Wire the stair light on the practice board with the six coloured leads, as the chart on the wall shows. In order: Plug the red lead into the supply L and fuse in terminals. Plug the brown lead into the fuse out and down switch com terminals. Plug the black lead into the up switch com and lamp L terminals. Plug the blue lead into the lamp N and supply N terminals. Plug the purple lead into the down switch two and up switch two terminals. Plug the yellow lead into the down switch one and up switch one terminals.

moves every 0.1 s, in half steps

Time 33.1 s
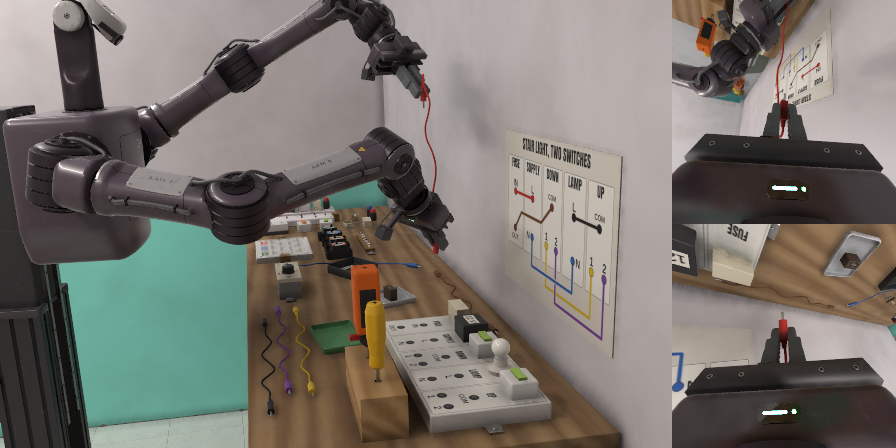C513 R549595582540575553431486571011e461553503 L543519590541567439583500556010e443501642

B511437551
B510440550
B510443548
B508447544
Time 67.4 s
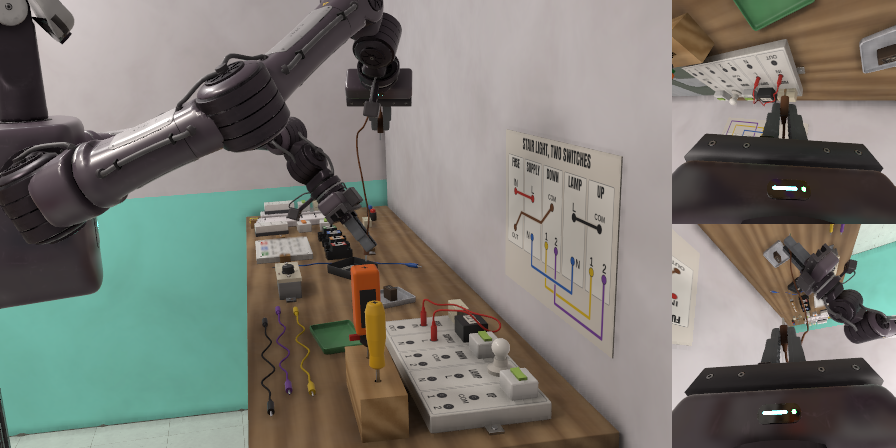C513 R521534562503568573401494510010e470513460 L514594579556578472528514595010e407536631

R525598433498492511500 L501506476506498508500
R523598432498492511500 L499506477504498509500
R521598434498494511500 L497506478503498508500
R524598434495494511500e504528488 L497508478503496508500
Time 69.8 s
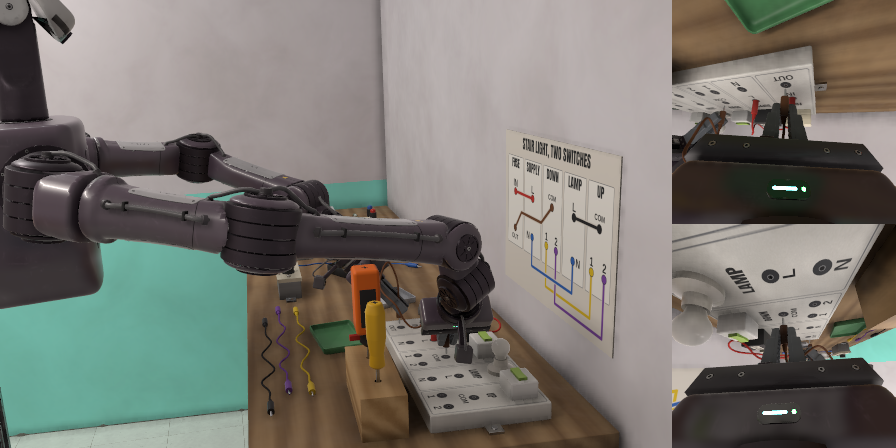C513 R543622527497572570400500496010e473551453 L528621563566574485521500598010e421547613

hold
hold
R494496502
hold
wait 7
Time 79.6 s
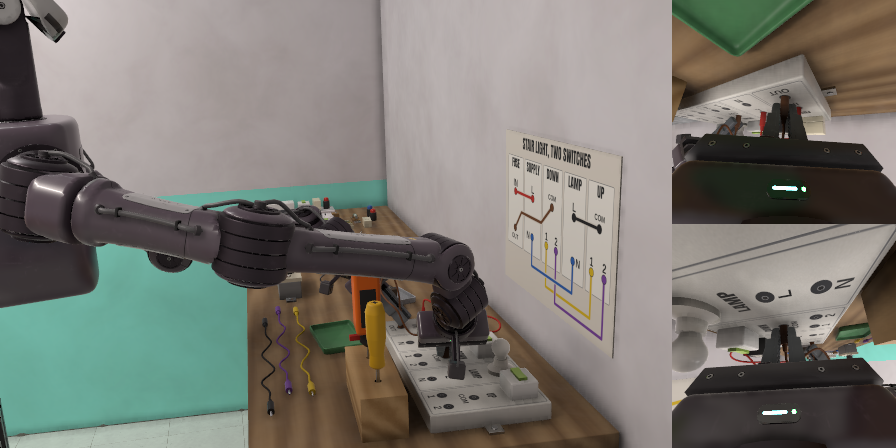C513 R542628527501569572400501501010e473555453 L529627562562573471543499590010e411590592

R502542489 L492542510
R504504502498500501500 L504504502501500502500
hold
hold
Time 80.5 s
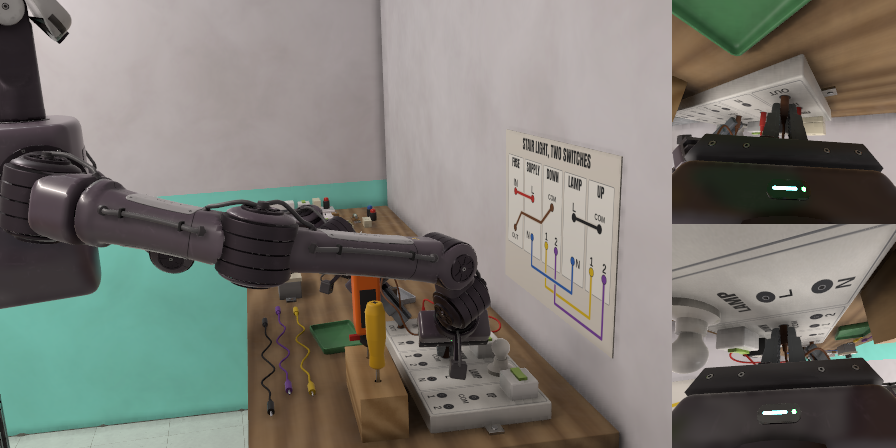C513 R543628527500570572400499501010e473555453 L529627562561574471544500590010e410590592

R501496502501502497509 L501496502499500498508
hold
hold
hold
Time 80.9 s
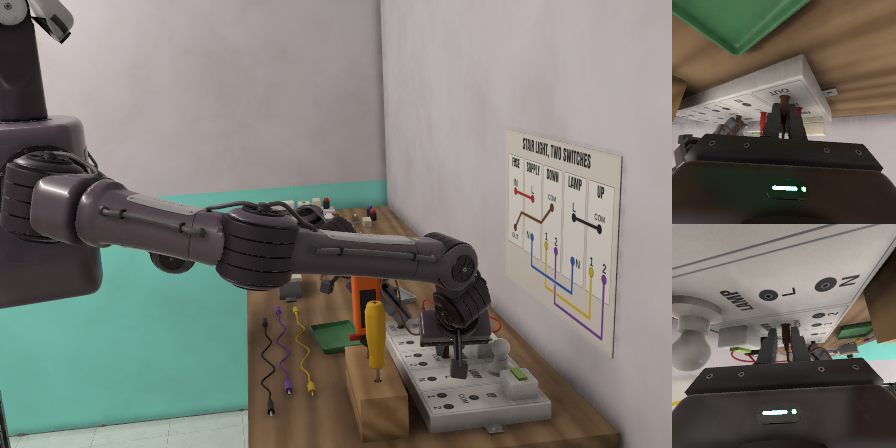C513 R543627528501569572400500501019e472555452 L529627562561574470544500590012e410591592

hold
hold
R494498499
hold
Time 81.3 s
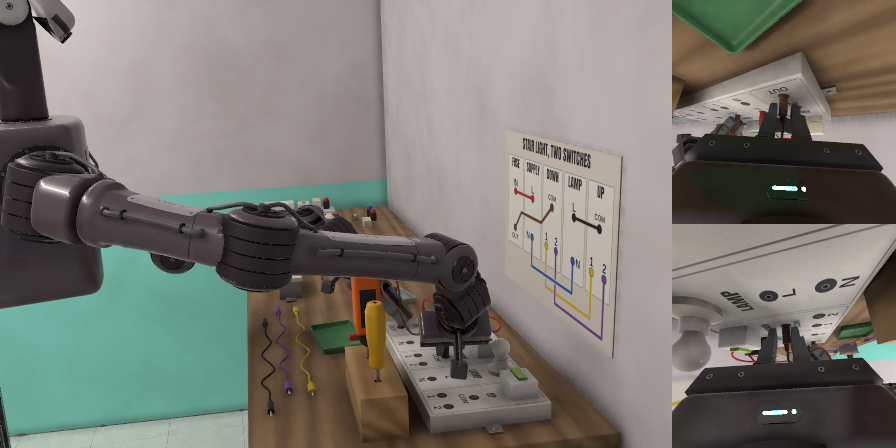C513 R543627527501569572400500502019e472555451 L529627562561573470544500590018e410591593

L496496501
R496494498 L494492502
R496482486 L484482508
R496468472 L473468513
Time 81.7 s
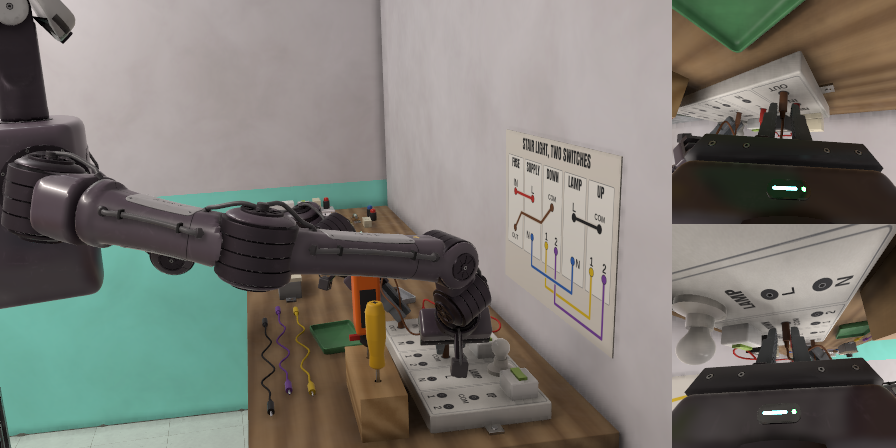C513 R543625525501569572400500502019e472554449 L527624564561573471543500590018e409591593

R494448458500496500500 L461448516
R491434451498488501500 L454430521
R489424454497476499500 L453422524500498500500
R486422468496464501500 L458420528500496500500
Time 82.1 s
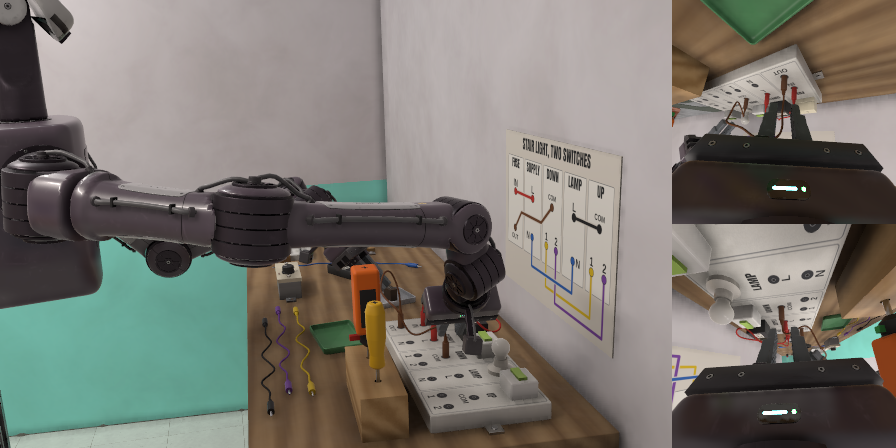C513 R542611515492570571401500489019e472546446 L518609568562573471542499591018e406593595

R487426494498460501500 L462430537499490503500
R492428517500462500500 L464444548499486503500
R490432528501464497500 L465452552499482503540
R484432542503466493500 L460456560500476500540e493482548
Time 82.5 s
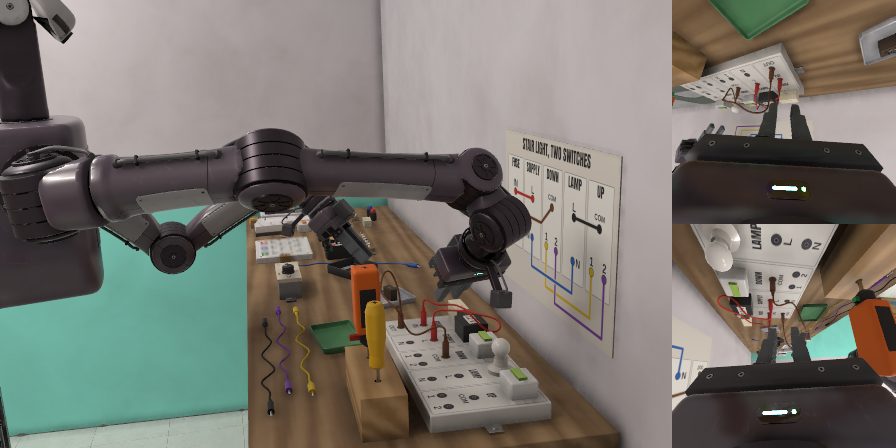C513 R541596518473570566408501461019e476534467 L511597579564574479531500595018e407592596

R483438550504466492500 L457456569500472500540e476460605
R477444560508466483500 L451456582500472500540e464434634
R465452571515462468500 L445456594498476501540e451420633
R447464573522458457500 L440454597498482501540e443418617
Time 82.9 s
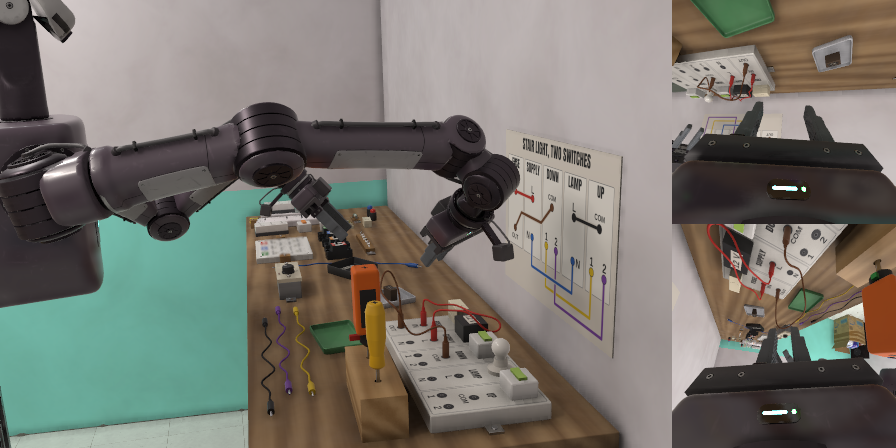C513 R536585533468570563424521438019e475526473 L500588597567574492512500599058e399580622

R428480565523456451500 L442452593498492501540e437420594
R414492559522454450500 L449454582500498500540e437424575
R407496559522452447500 L458462564500500500539e444440554
R404500561522452447500 L472476545e462456533
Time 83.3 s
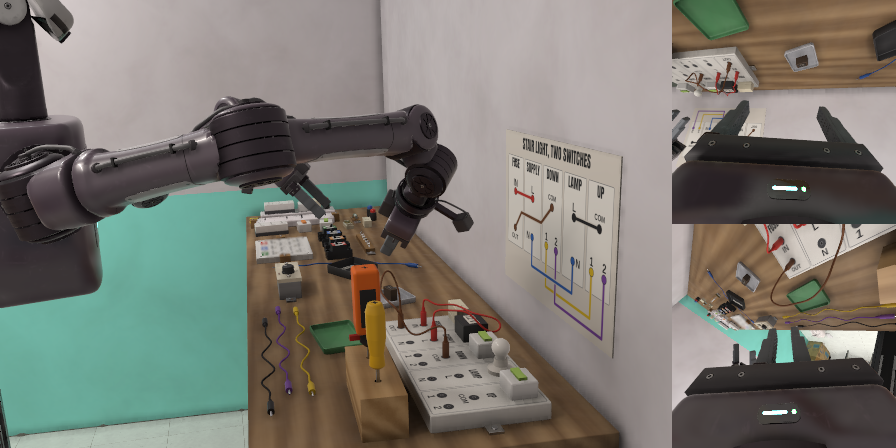C513 R517583546473572564465555424019e473524455 L490579614567574493509500600099e384565640

R405500563522452447500 L487488523e480470518
R405502563520452446500 L494496509e493486507
R405500563519452445500 Le503494501
R405500563519452445503
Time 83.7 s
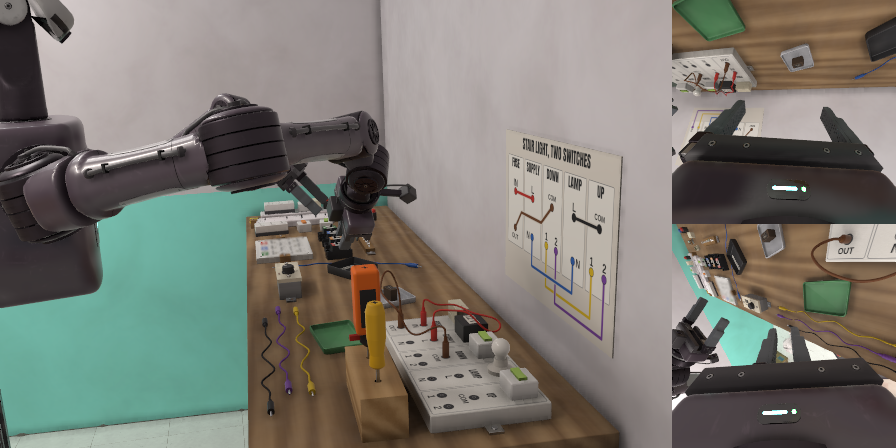C513 R497584561479572566520569431019e471524448 L489579616567574493510500600110e381560642

R404500561517452446500
R405500563515450447500
R406500562514450445500 L499498498
R412506556514452445500
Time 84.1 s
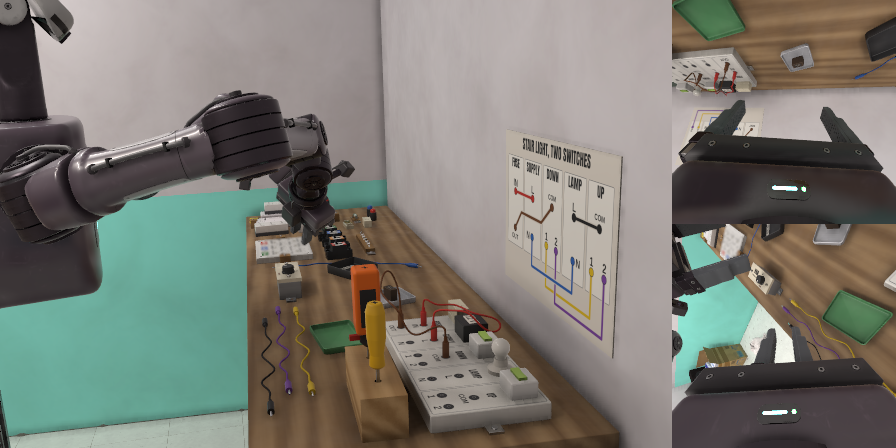C513 R476584575485572567570556455022e472522453 L489579616567574493510500600110e381560642

R424520545512452446500
R440538532511452445500e504488543
R459560518510452443500
R473580506508454447500
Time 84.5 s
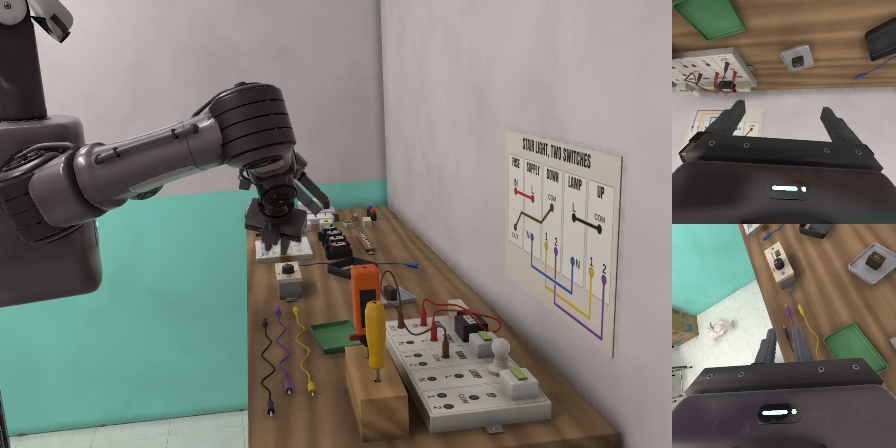C513 R465595582491573568597522490022e473519461 L489578616567574493510500600110e381560642

R476590499508458454500
R477592498506468465500
R477592498503482479500e509538532
R478586500501492490500
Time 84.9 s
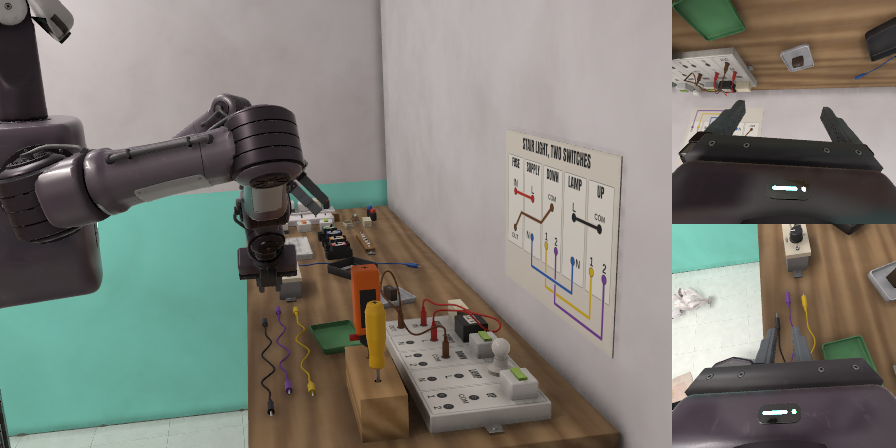C513 R460615582493572569599500510022e475526468 L489579616567574493510500600110e381560642

R480578499
R484562498
R491536497
R495512496
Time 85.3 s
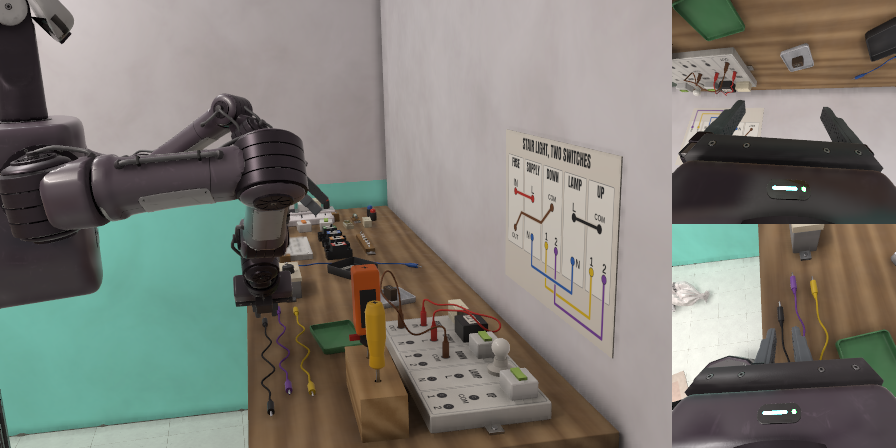C513 R457627582493573568599499511022e476535472 L489579616567574493510500600110e381560642

R496502498
hold
hold
hold
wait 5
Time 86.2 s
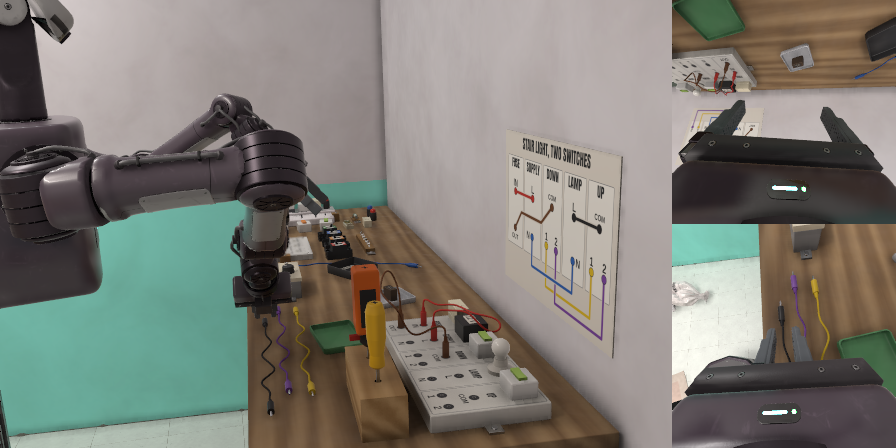C513 R457627582493573568599499511022e476535472 L489579616567574493510500600110e381560642

R502500496 L499498496
R504500495 L500498493
hold
hold
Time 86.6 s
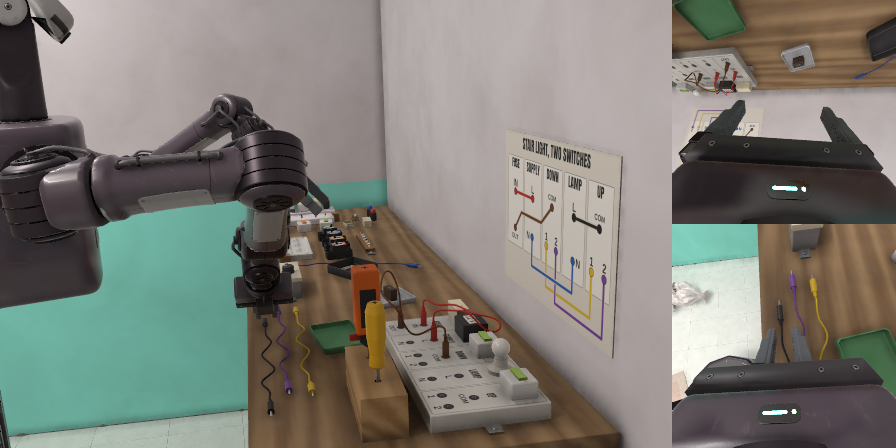C513 R458627582493573568599499511022e476535472 L489579615567574493510500600110e381561642

hold
R497502502
R497506509
R494514523503498501500
R490522535
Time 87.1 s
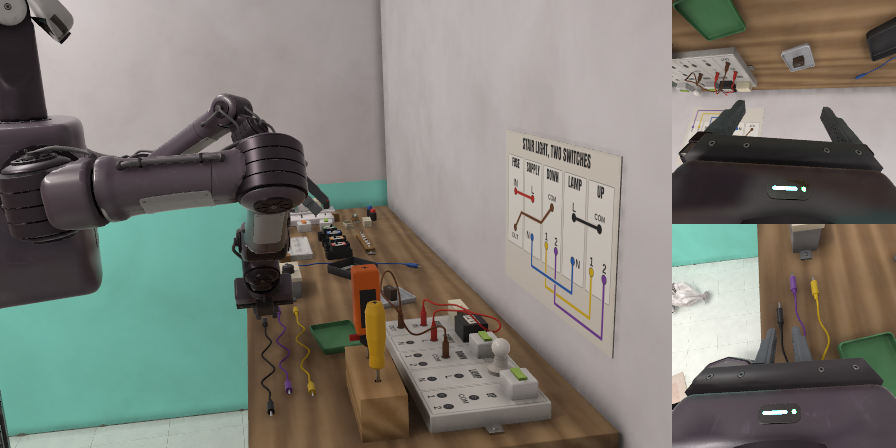C513 R457629585493572569599499511022e476537475 L489578615567574493510500600110e381561642

R489528541
R489526538
R493520529
R497514517
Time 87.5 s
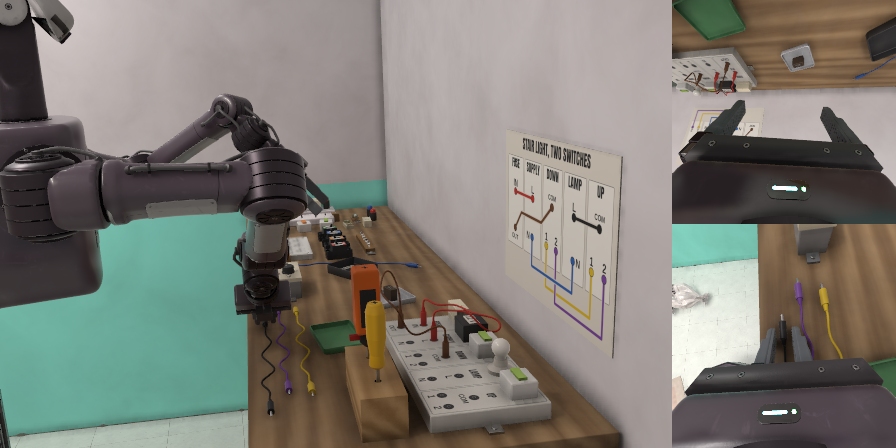C513 R455635593492572569599500512022e475542483 L489579616567574493510500600110e381561642

R497508507
hold
hold
R501498497500498500478
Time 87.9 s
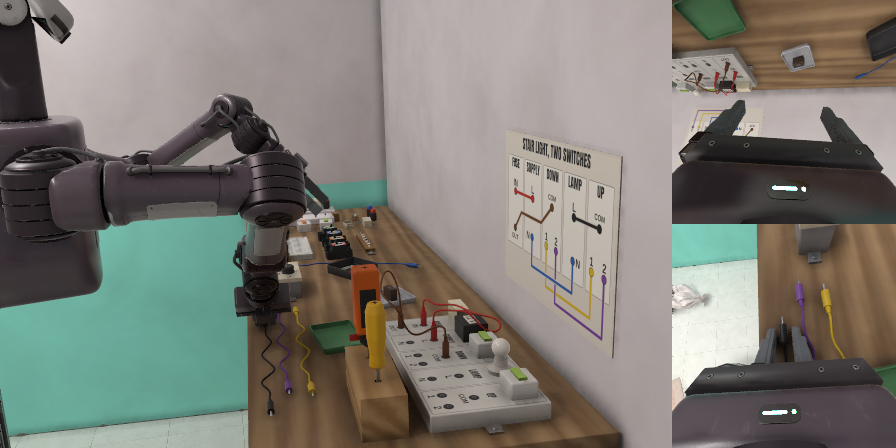C513 R455636594492572569599499512022e475543485 L489579615567574493510500600110e381561642

hold
hold
hold
R499498498
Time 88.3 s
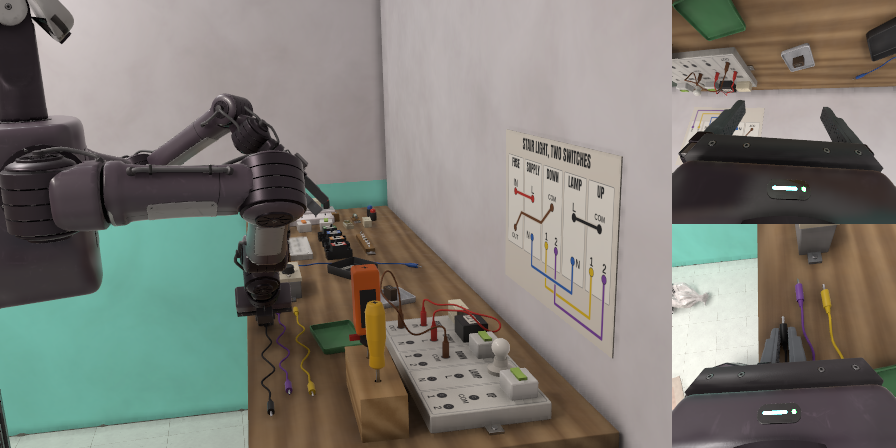C513 R455636594492572569599500513011e475543485 L489579615567574493510500600110e381561642

hold
hold
hold
R499490498
R499476498
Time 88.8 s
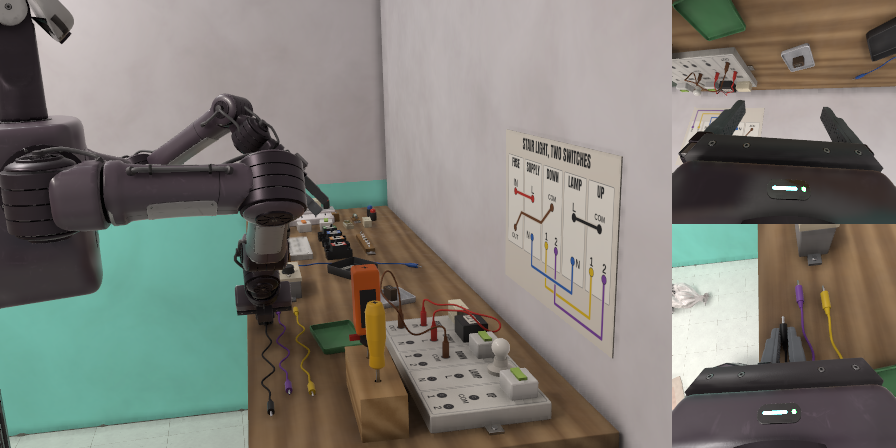C513 R455635595492572569599500513011e475543485 L489579615567574493510500600110e381561642

R498446497e501466494
R498416494e502444484
R501384494e500428474
R500364493501502502500e495422467
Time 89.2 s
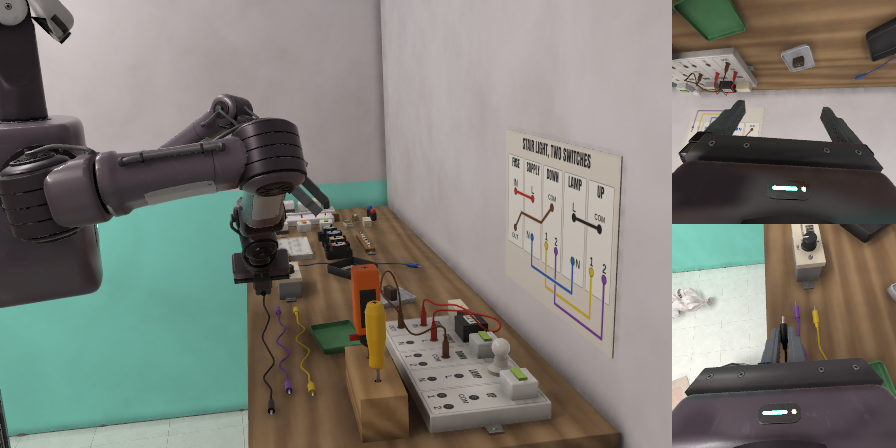C513 R455614594492572569599500512011e475532481 L489579615567574493510500600110e381561642

R501352490501506504500
R500354488499510510500
R500358488498524523500
R502360489496538534500e484448468
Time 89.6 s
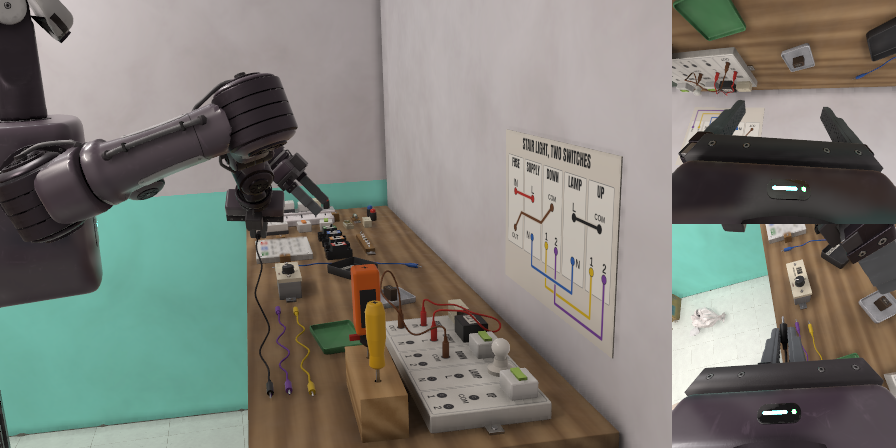C513 R456583592493571570599512498011e472516471 L489579615567574493510500600110e381560642

R502360489496546541500e482452473
R501364490495550544500e483460478
R501386490496552545500e487474487
R502414492499552546500e492484491
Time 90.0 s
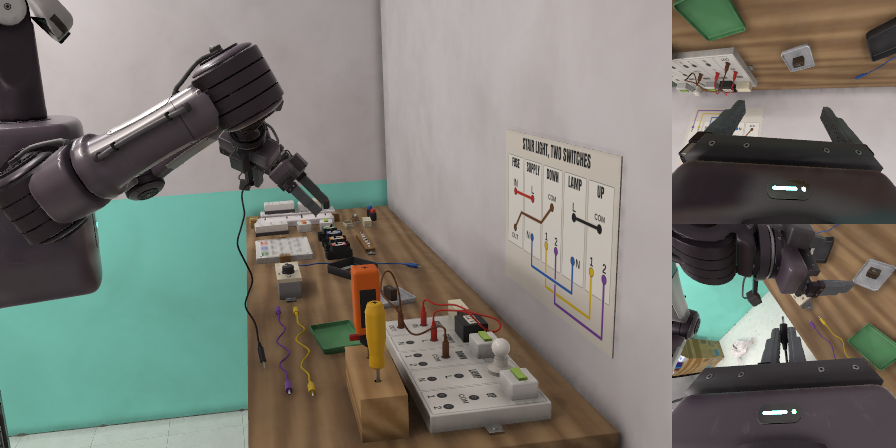C513 R456556590496571570582543462011e469507466 L489579615567574493510500600110e381561642

R501450494499552546500
R501480497499550546500
R500492500499550546500
R500492500501550545500
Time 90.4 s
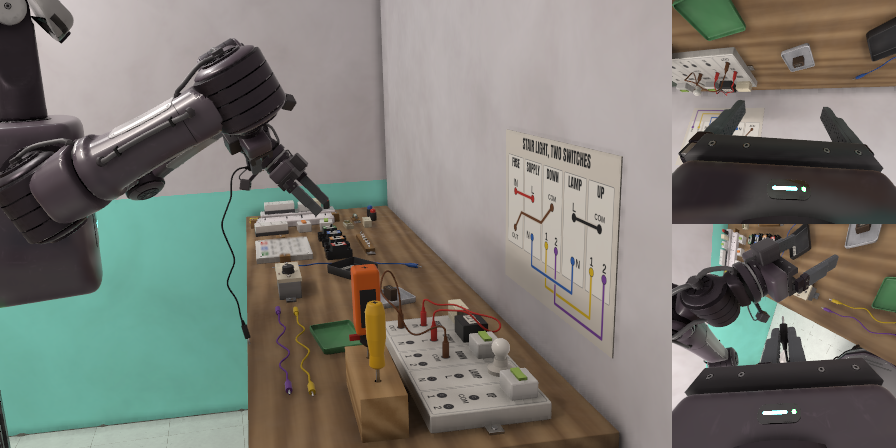C513 R457551590498570571543565437011e469508466 L489579615567574493510500600110e381560642

R498488497501550545500
R499482496502550547500
R501476497502552547500
R501470497502550547500e500498507
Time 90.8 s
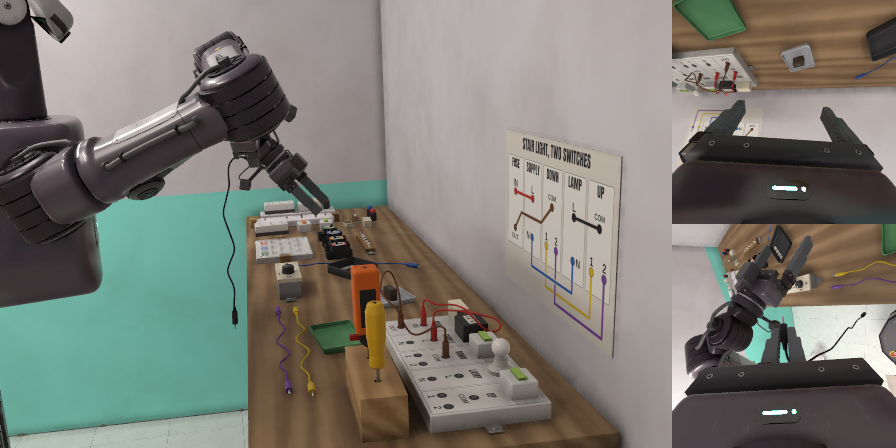C513 R457547590501569572492572431011e470511467 L489579615567574493510500600110e381560642

R501464497502550547500
R504458495502550547500
R514456493502550547500
R529454490505550547500
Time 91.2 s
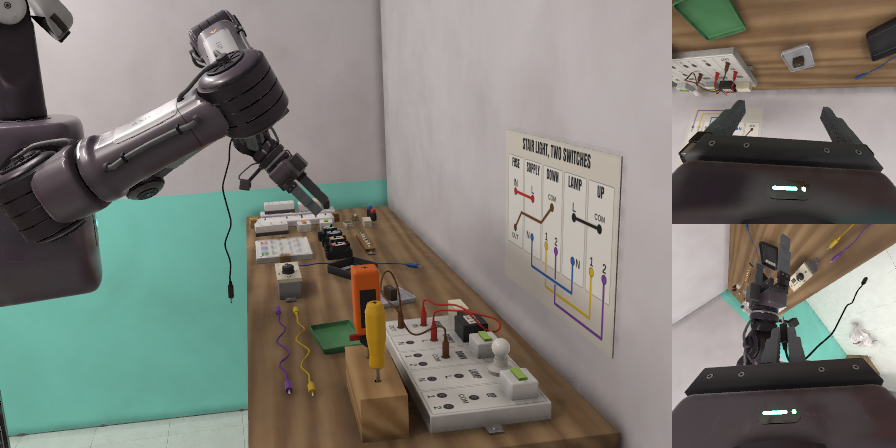C513 R459538589504569572444562445011e470509468 L489579615567574493510500600110e381560642

R546454486505548547500
R561454484505548547500
R573454480505550547500
R582454479506550546500 L498496497e499492503
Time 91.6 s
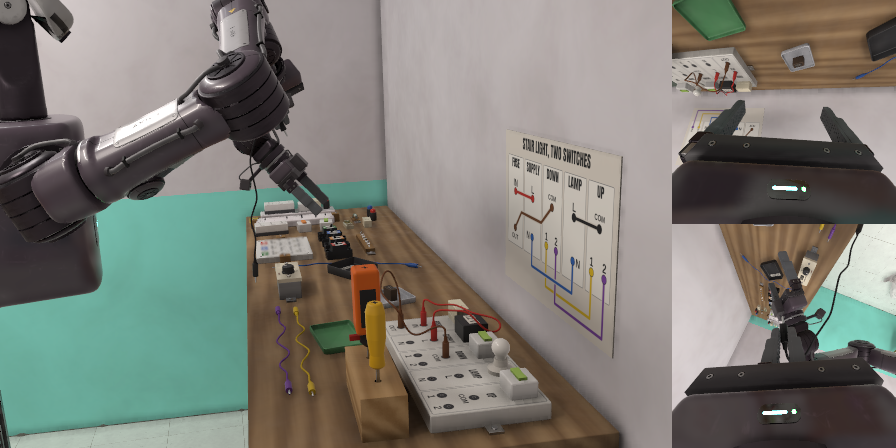C513 R474528586507568573410536475011e470510467 L489579615567574493510500600110e381560642

R584460478506548546500 L495490489499502498500e494488506
R583466477508546545500 L490480478501506497500e497482507
R577472478506540539500 L484464461500510493500e491476508
R569476481505532530500 L480446444498514489500e486464512
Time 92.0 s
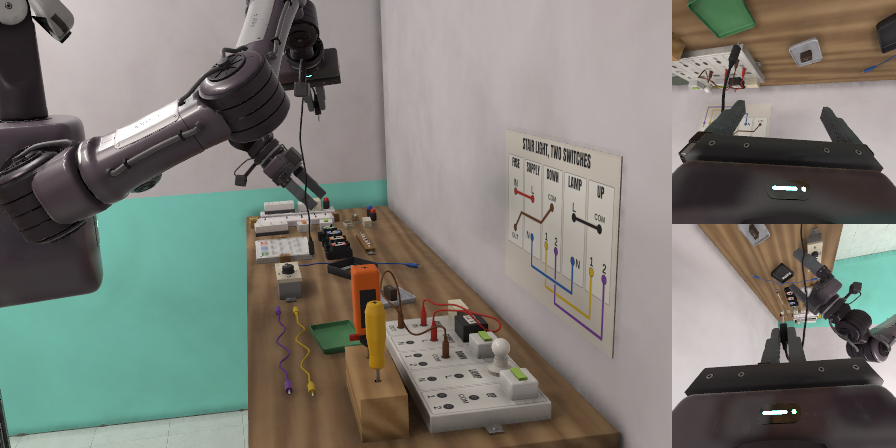C513 R492521582509567574400505507011e470510467 L487573609570571489515500599110e379556644

R552482485504518517500 L476438434497516488500e483454514
R536490489502508506500 L475438433497516488500e488460510
R522494493 L475442437497516488500e493476504
R509496496 L479448442498514489500
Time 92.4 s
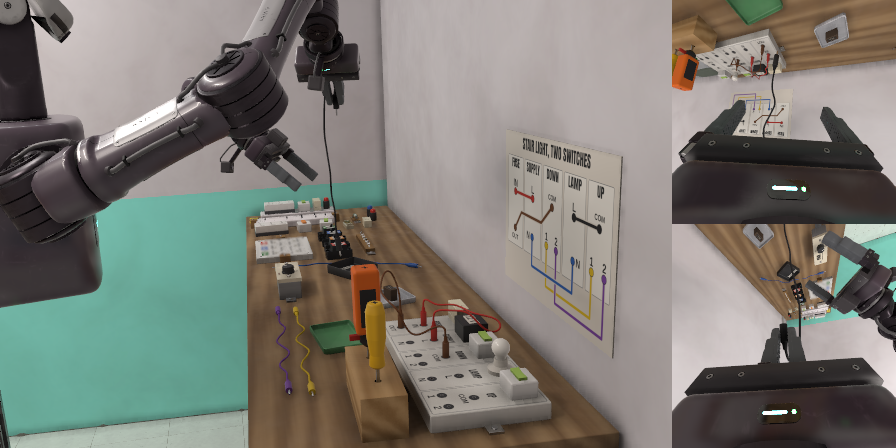C513 R500519580510567574401500514011e470509468 L482560596574564479527501596110e376548646

L486464461500510493500
L493480478499506496500
L496492491
hold
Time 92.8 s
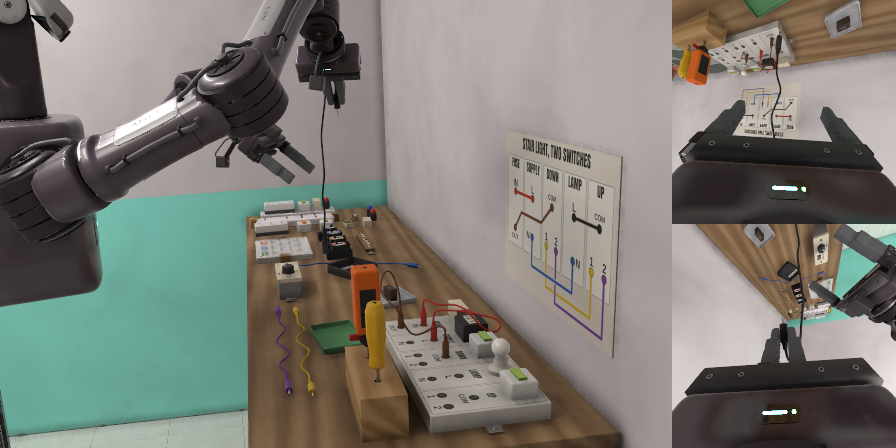C513 R500520580510567574401500514011e470509468 L481556592575562476530500595110e376547646

hold
R498498497
hold
hold
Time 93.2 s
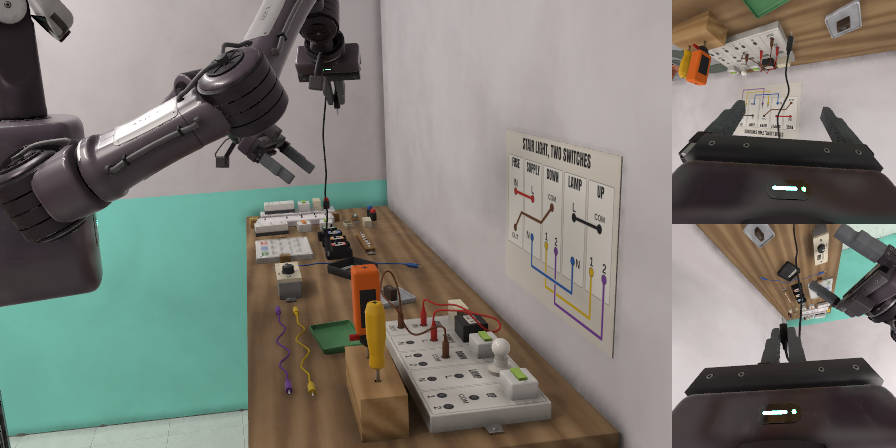C513 R500519580510567574401500513011e470509468 L481556592575562476530500595110e376547646

hold
hold
hold
hold
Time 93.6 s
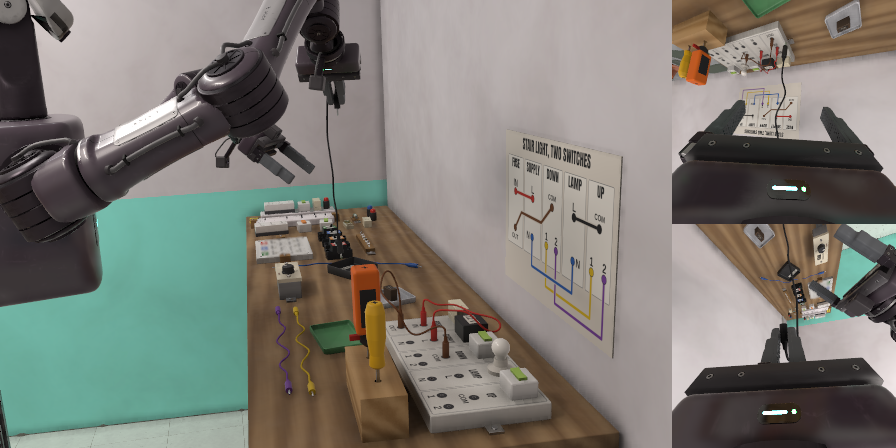C513 R500519580510567574401500513011e470509468 L481556592575562476530500595110e376547646

hold
L506498494
L518500491
L547502484
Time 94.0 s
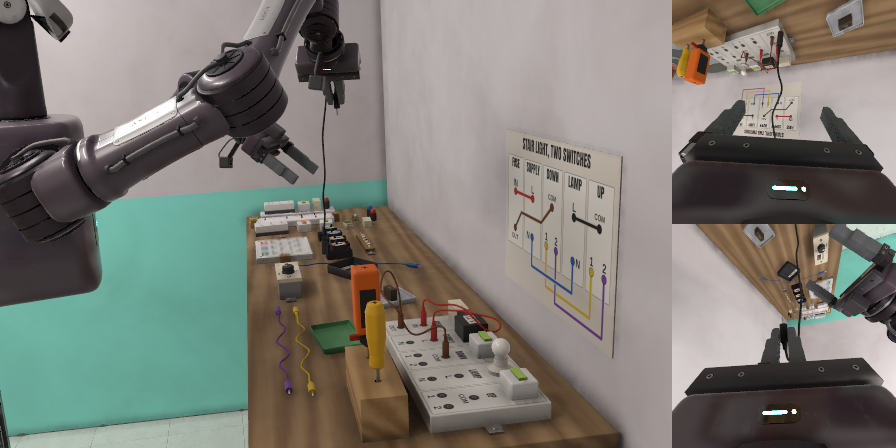C513 R500519580510567574401500514011e470509468 L484557591575562476530500595110e378547646

L573504476502500499460
L587508469502500499460
L587506469500500500460
L565504479
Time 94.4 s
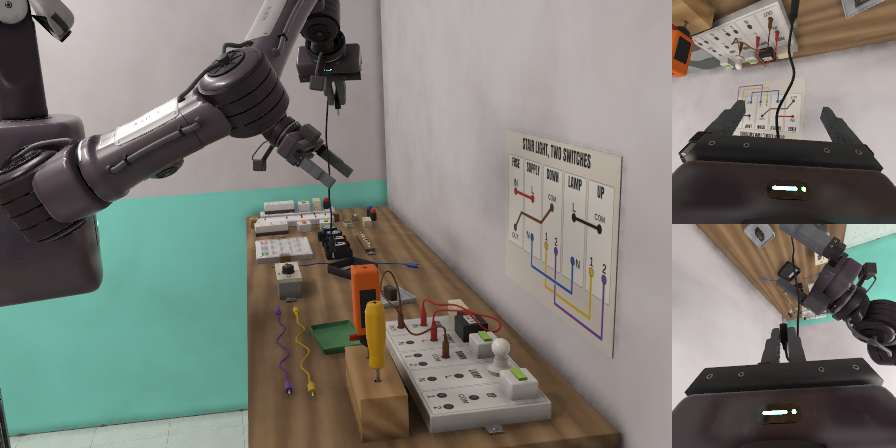C513 R500520580510567574401500514011e470509468 L501558586575562476530500595110e394548639

L539500491
L519498507501500497460
L510500522502500499460
L505510530500500500460
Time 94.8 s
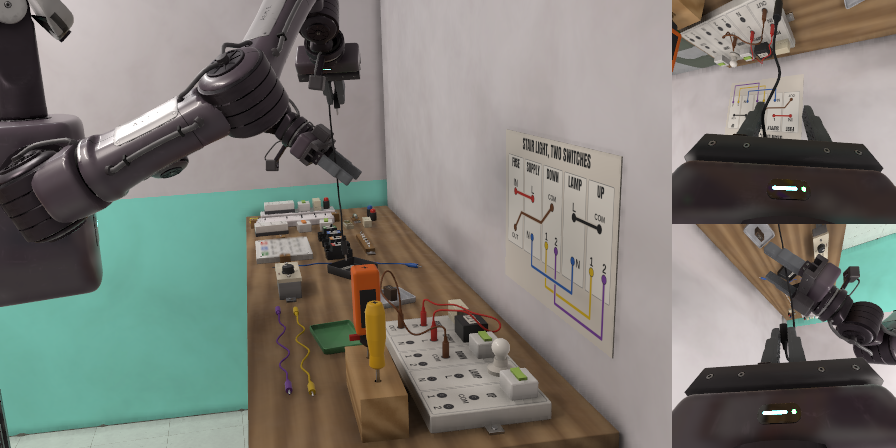C513 R500519580510567574401500513011e470509468 L507559587575562476531499595047e398547637

L503522529498500504470
L489536524494500513500
L478544517492502520500
L472548509491502523500
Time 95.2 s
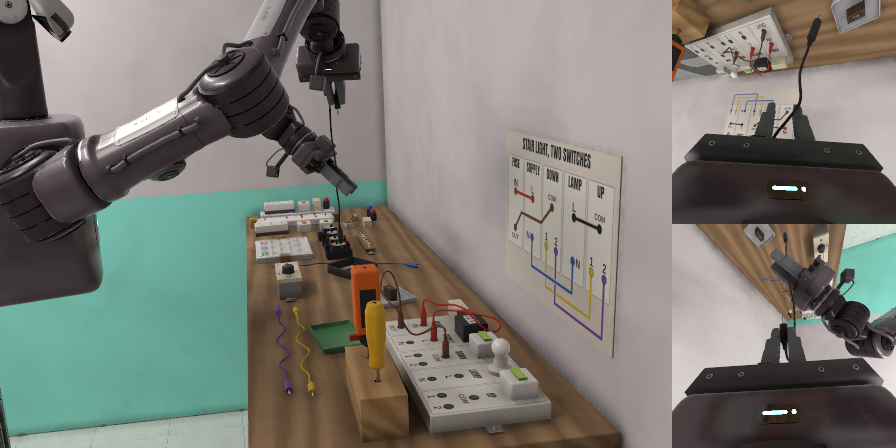C513 R500520580510567574401500513011e470509468 L505568593567568473531507595024e396549638

L472550504491500523500
L479550502495500515500
L488550500497500507500
L494544499499500503500e494514502
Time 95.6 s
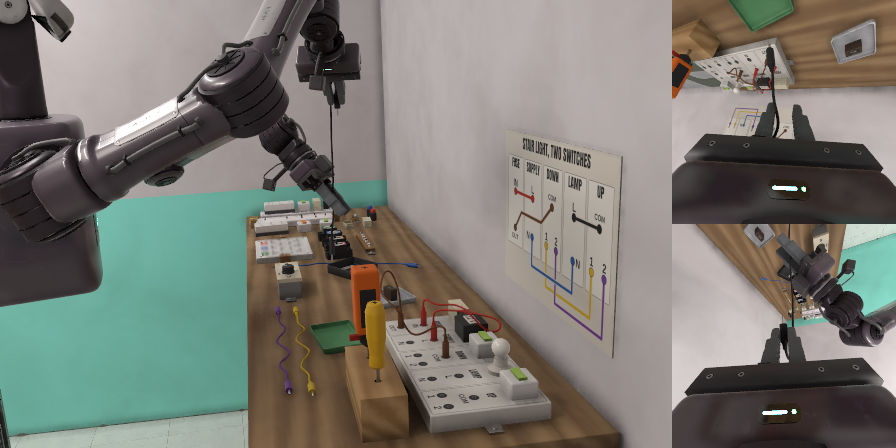C513 R500520580510567574401500514011e470509468 L502579593561574470530514594024e395552638

L497538499e496512501
L497524499e497510499
L498512497e503502498
Le503502498
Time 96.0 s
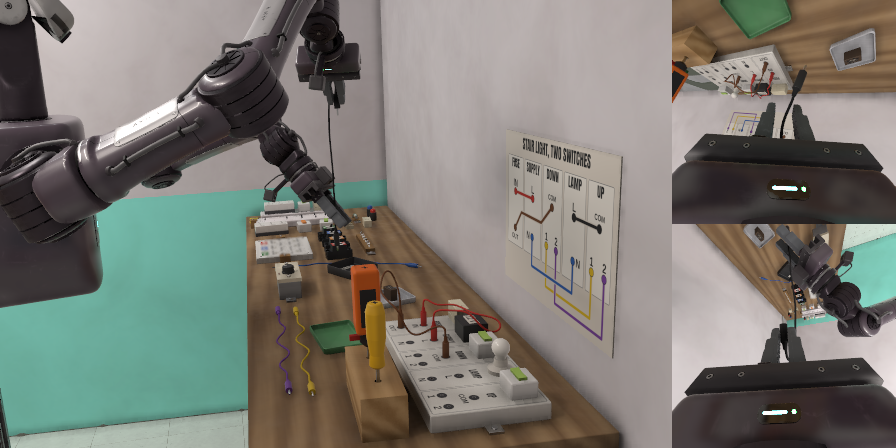C513 R500519580510567574401500513011e470509468 L502584593560574470530514594024e393554639

hold
L499498498
hold
hold
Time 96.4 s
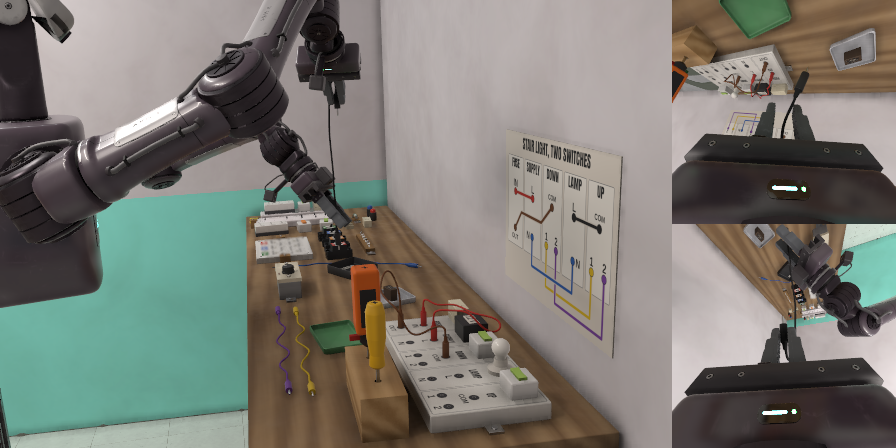C513 R500519580510567574401500513011e470509468 L502584593560574470530514594024e393554639

hold
hold
hold
hold
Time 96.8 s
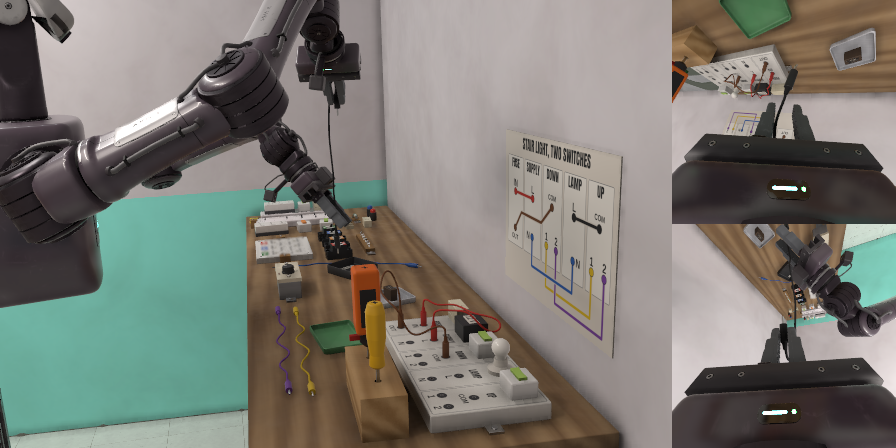C513 R500519580510567574401500513011e470509468 L502584593560574470530514594024e393554639

hold
hold
hold
hold
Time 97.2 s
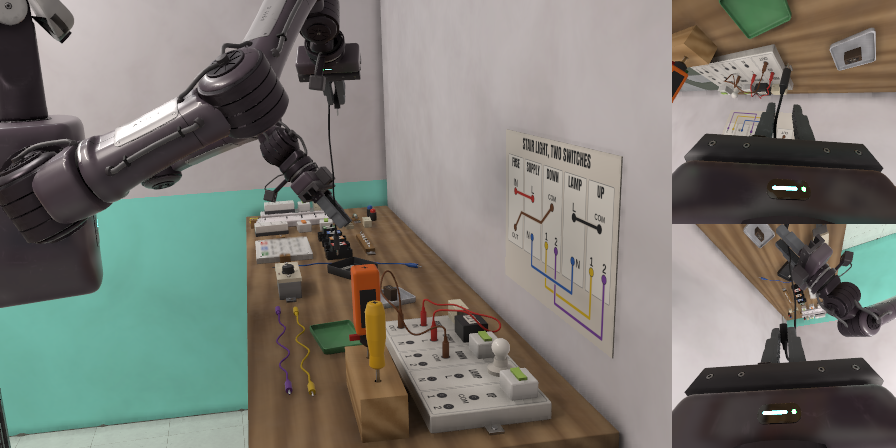C513 R500519580510567574401500513011e470509468 L502584593560574470530514594024e393554639

hold
hold
hold
hold
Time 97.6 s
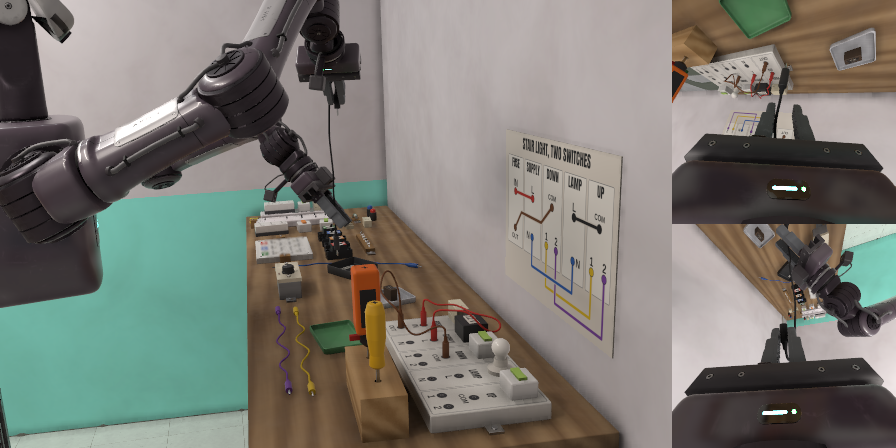C513 R500519580510567574401500513011e470509468 L502584593560574470530514594024e393554639

hold
hold
L495502496
L494508494
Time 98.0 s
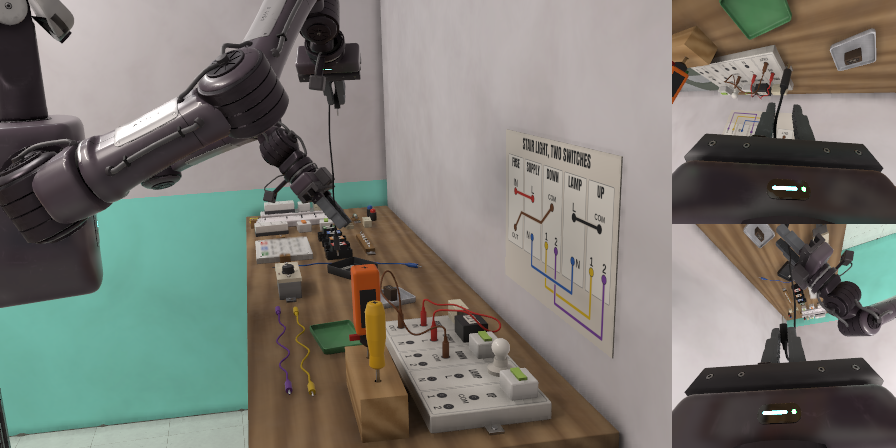C513 R500519580510567574401500513011e470509468 L501585593560574470530514594024e393554639

L489520491
L483532489501502502500
L486538493
L489536495
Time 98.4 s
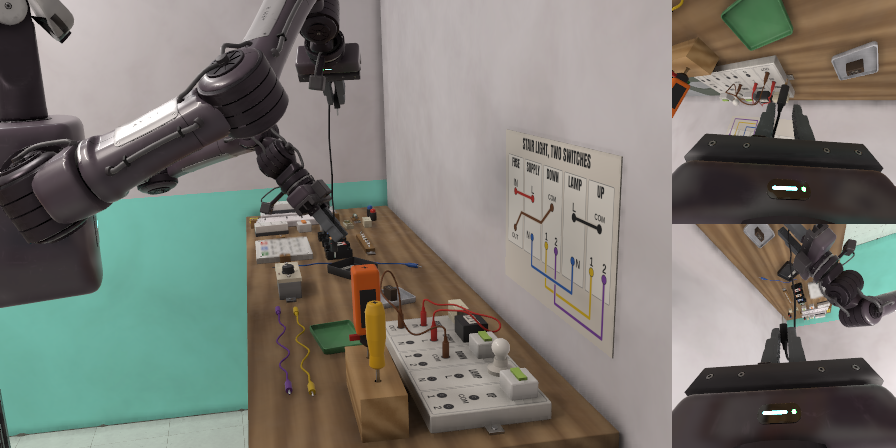C513 R500519580510567574401500513011e470509468 L499591592560574470531513594024e391557639

L493526497
L496512498
hold
hold
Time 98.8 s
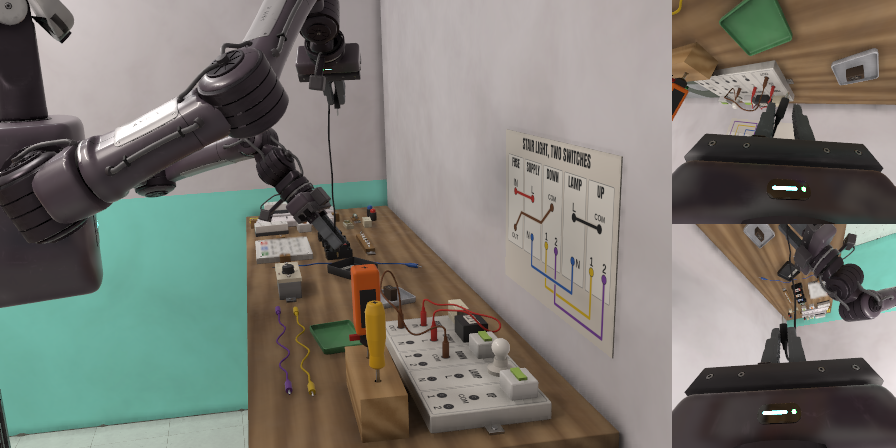C513 R500519580510567574401500513011e470509468 L499595591560574470531514594024e390559639

L499498498500500500476
hold
hold
hold
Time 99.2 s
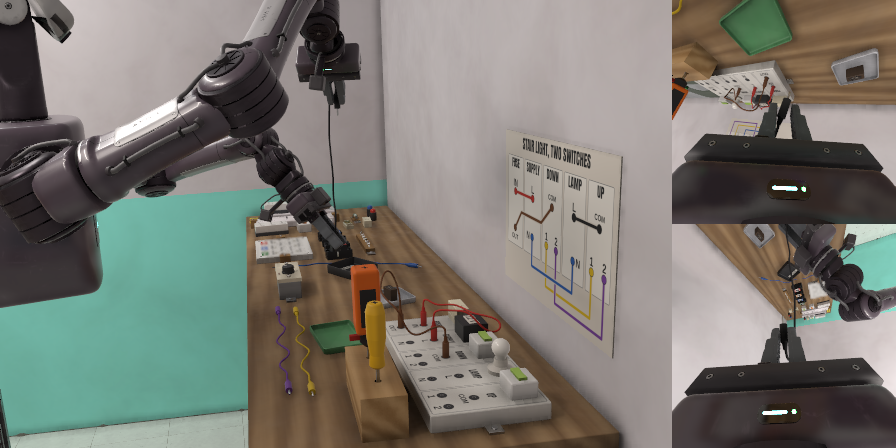C513 R500519580510567574401500513011e470509468 L499595592560574470531514594012e390559639

hold
hold
hold
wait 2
B501500499
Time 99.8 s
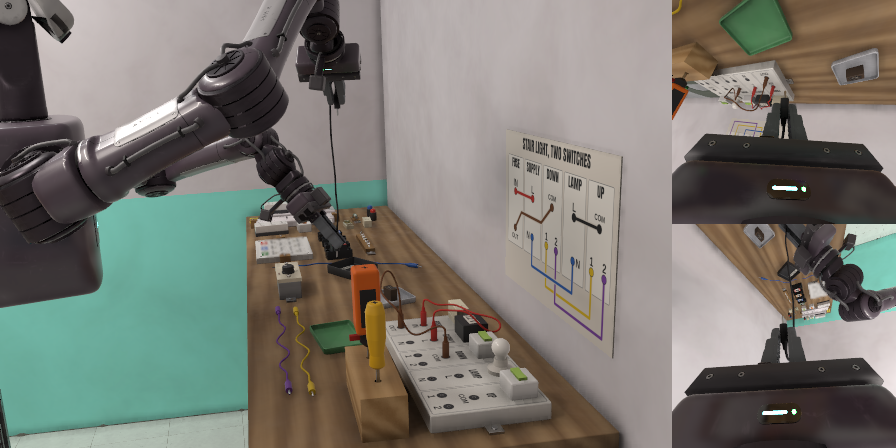C513 R500519580510567574401500513011e470509468 L499595591560574470531514594010e390559639

B507503491
B516507477
B527510462
B534512453
